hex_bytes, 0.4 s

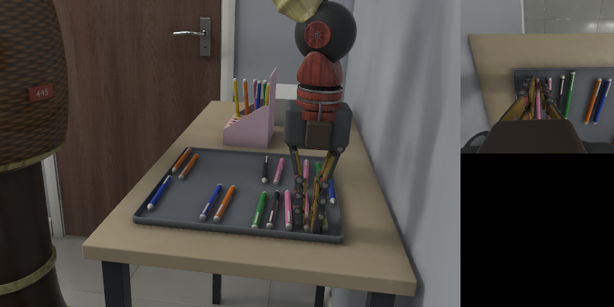R 129 323 615, 0 100 0, -99 0 12, 10. Base. Camera 347, 1 34 94, 100 -2 0

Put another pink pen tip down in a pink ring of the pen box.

8077FC7A8800800800FF2800800800
